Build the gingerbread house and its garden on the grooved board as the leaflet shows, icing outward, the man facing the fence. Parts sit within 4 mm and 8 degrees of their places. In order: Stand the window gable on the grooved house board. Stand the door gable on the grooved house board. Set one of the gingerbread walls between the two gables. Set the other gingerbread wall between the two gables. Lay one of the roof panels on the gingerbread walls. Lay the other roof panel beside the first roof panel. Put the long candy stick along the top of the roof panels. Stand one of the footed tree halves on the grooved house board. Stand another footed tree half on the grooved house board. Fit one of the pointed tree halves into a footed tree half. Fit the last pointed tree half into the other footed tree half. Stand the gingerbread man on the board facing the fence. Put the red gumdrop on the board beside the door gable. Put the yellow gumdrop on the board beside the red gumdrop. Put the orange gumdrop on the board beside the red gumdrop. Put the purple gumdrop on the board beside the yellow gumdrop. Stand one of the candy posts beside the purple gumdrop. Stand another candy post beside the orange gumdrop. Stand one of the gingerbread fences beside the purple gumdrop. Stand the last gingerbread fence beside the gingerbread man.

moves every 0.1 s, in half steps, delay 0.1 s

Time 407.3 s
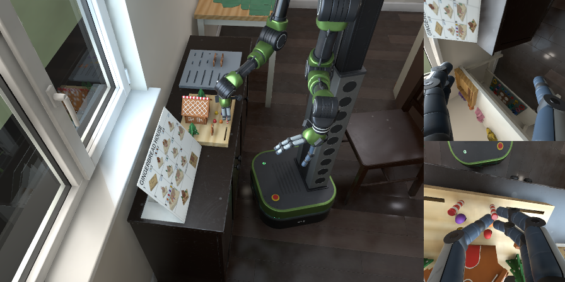C550 R500824563503599489511489401001t500490645i512512647m488505645e558743611 L562769455435573478574567505126t500575645i512426647m488426647e598741547

Rt500493500i500507500m500510501
Rt500494500i500504500m500510501
hold
Rm500504501
hold
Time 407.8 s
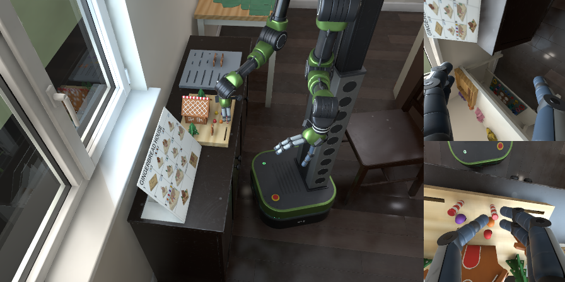C550 R500824563503599489511489401018t500482645i512518647m488516646e558743611 L562769455435573478574567505126t500575645i512426647m488426647e598741547

hold
R502478501t500502500i500498500m500499500
R503458506500502500500t500505499i500496499m500496499
R502448529498510503500t500501500i500498500m500499500
R503454559495522504500i500501500
R503472599494536506500i500501500
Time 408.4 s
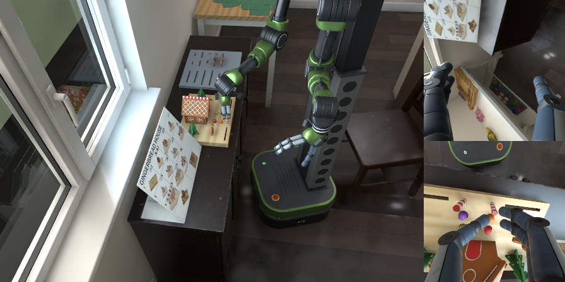C550 R500818565502599489509489401015t500484645i512515646m488516646e561744615 L562769454435573479574567505126t500575645i512426647m488426647e598741547

R502486628493546508500i500501500
R502496644493554508500
R501500651495558509500
R501500651497560505500
R501502651500562504500
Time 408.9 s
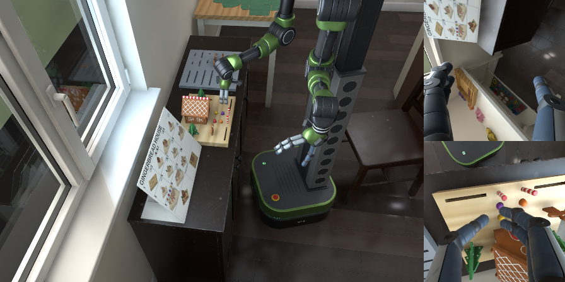C550 R499815591492599485476483404016t500483645i512516646m488516646e574746627 L562769455435573478574567505126t500575645i512426647m488426647e598741547

R501502651501564503500
R501502651502564501500
R501502651502562501500
R500500652502562501500
R501502653502562504500
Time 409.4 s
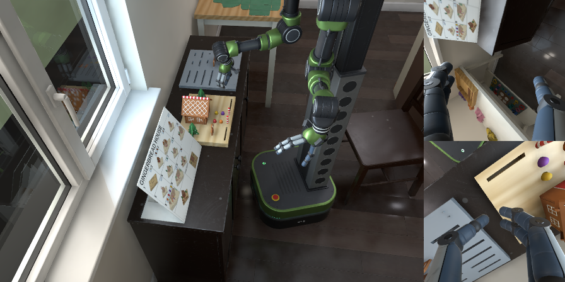C550 R498816622485598489437482424016t500483645i512516646m488516646e580745628 L562769455435573479574567505126t500575645i512426647m488426647e598741547

R500500652502562504500
R501502651502562504500
R498500651502562504500
R500502652502564504500
R498502651502564504500
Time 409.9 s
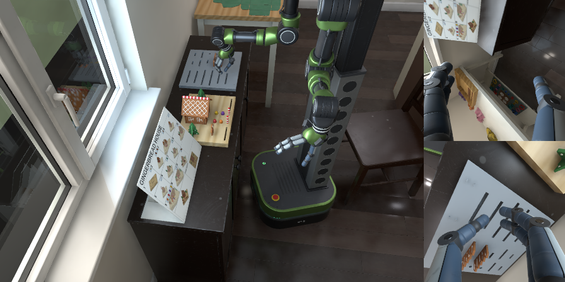C550 R497816653480598496411480458016t500483645i512516646m488516646e575746627 L562769455435573478574567505126t500575645i512426647m488426647e598741547

R498502651502564501500
R497502649501562498500
R498504635499558495500
R498508615496550491500
R500512576494536487500
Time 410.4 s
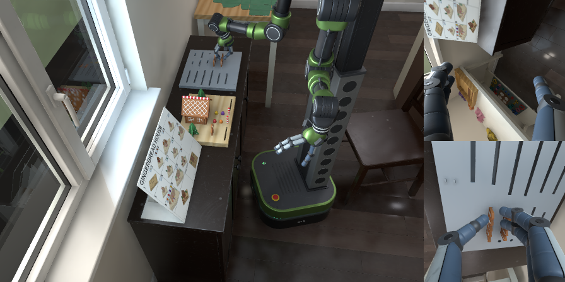C550 R496817680480598504402480496016t500483645i512516646m488516646e564745633 L562769455435573478574567505126t500575645i512426647m488426647e598741547

R499514541492522486500
R501512514
R501506503497504494500
hold
hold
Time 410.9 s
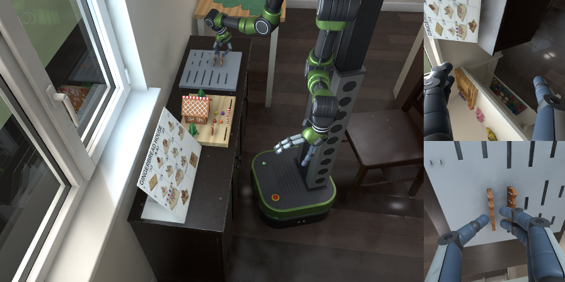C550 R496820690488599503402488513016t500483645i512516646m488516646e554742642 L562769455435573478574567505126t500575645i512426647m488426647e598741547

hold
R503512499499502497500
R503528499497502494500
R501542498
R501546498
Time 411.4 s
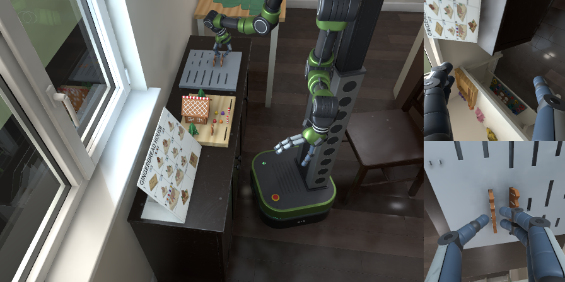C550 R496823690491600502401491514016t500483645i512516646m488516646e551741643 L562769455435573478574567505126t500575645i512426647m488426647e598741547

R501540498
R503528499
hold
hold
R503500499
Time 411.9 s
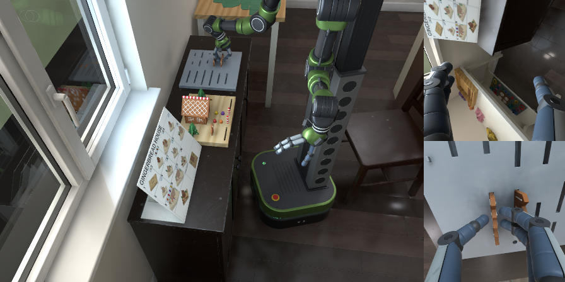C550 R496829690492600501401491514016t500483645i512516646m488516646e549740645 L562769455435573478574567505126t500575645i512426647m488426647e598741547

Rt500504500i500496500m500496500
hold
Rt500504500i500495500m500495500
Rt500504500i500495500m500495500
Rt500504500i500495500m500495500
Rt500505500i500495500m500495500
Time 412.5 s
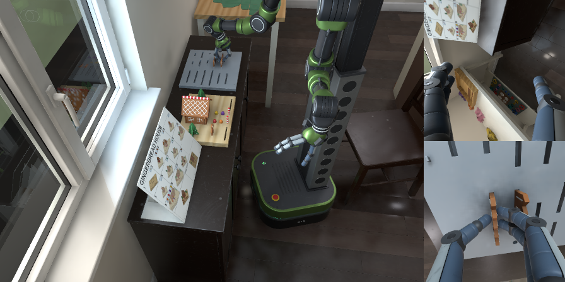C550 R496829690491600501401491514006t500488645i512511647m488511647e549740645 L562769455435573478574567505126t500575645i512426647m488426647e598741547

Rt500501500i500499500m500499500
Rt500506497i500495498m500495498
Rt500512493i500491495m500491495
Rt500516492i500488494m500488494
Rt500514493
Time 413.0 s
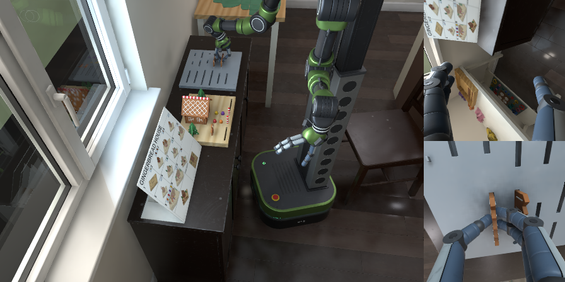C550 R496829690491600501401491514002t500490645i512509646m488509646e549740645 L562769455435573478574567505126t500575645i512426647m488426647e598741547

Ri500488495m500488495
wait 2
R501478498503498506500
R502460492507498511500
R508452463509496517500
R513456429510496519500
R516470392507496520500
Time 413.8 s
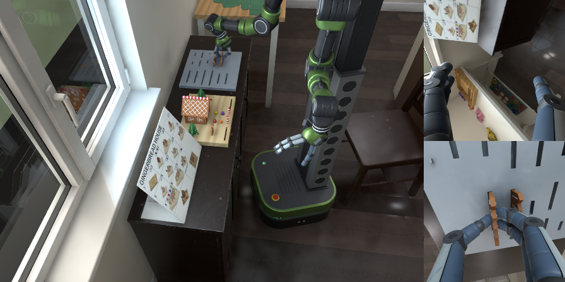C550 R496824687485599504402485513001t500490644i512509646m488509646e558743638 L562769455435573478574567505126t500575645i512426647m488426647e598741547

R518480369505498519500
R517488355500498516500
R516490352496500514500
R516492352493502512500
R516492352491504508500
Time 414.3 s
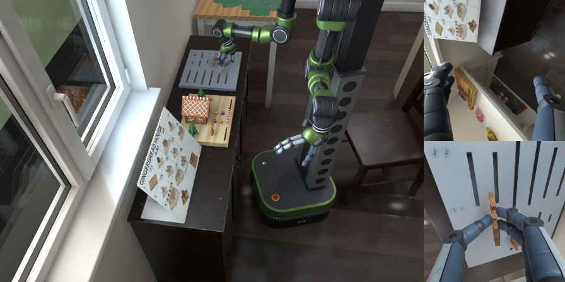C550 R499820663474596507404474511001t500490644i512509646m488509646e574746627 L562769455435573478574567505126t500575645i512426647m488426647e598741547

R518492353487504506500
R516492352486504504500
R516492352486504501500
R516492352485504498500
R516492352484504495500
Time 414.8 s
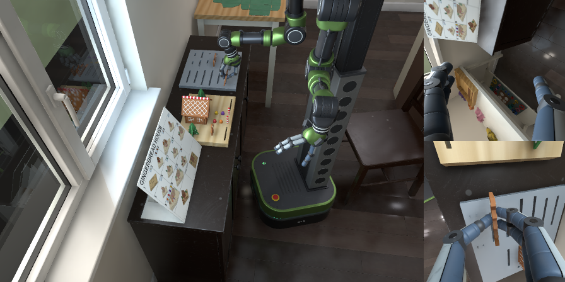C550 R502818633471596502406471516001t500490644i512509646m488509646e586745626 L562769455435573478574567505126t500575645i512426647m488426647e598741547

R516492352486504492500
R514494356488502489500
R512496364491498483500
R509510392494494478500
R505522424498492476500
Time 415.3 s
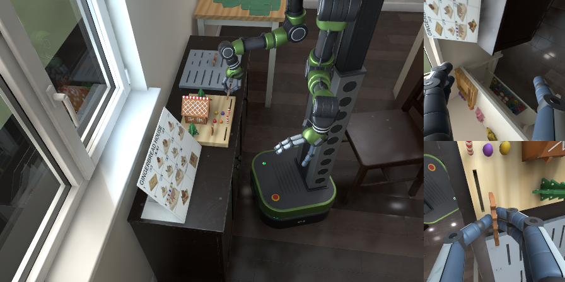C550 R506817601477597495404479519001t500490644i512509646m488509646e583745630 L562769455435573478574567505126t500575645i512426647m488426647e598741547

R501526459500494479500
R499522481503494483500
hold
hold
hold
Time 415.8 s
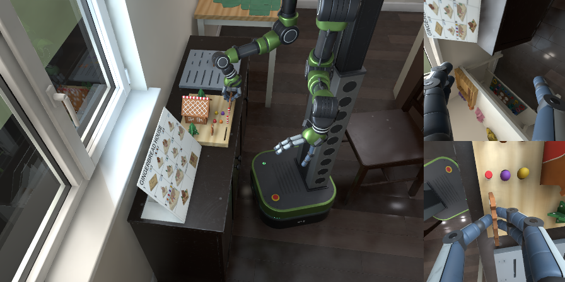C550 R507821593490599495402491515001t500490644i512509646m488509646e574746627 L562769455435573478574567505126t500575645i512426647m488426647e598741547

hold
R501502503499500502500
R501506503
R502510504
R502510501499500502500
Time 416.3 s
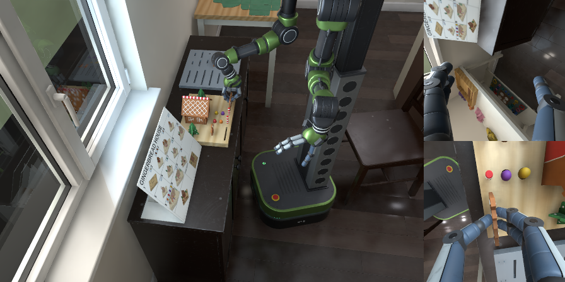C550 R507822594490599495402490515001t500490644i512509646m488509646e574746627 L562769455435573478574567505126t500575645i512426647m488426647e598741547

R503508502
R502506504
R503504506
R502504508
R501504505503500499500
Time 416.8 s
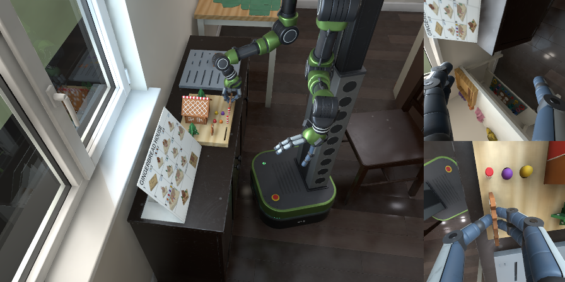C550 R507824594489599495402490515001t500490644i512509646m488509646e575746627 L562769455435573478574567505126t500575645i512426647m488426647e598741547

R501504503507500500500
R501506498510500499500
R502508497512500500500
R501508498508500498500
hold
